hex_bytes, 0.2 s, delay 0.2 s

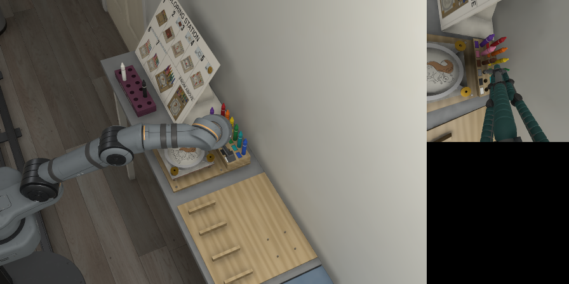R 87 1312 1014, 24 73 64, 21 -68 70, 17. Base. Camera 2295, 3 81 59, 100 -4 0

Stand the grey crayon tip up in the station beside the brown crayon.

800800800800800800E9D800800800
